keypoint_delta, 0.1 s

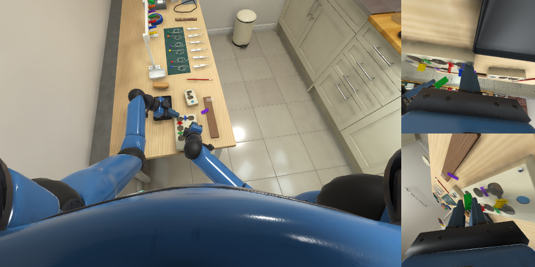R -35 734 386, -4 63 77, -37 71 -60, 19. L -131 773 477, 70 72 2, -3 0 100, 0. Camera 821, 0 90 43, 100 0 0

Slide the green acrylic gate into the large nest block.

R479486499501527480484503492 L500501501501501498500501498
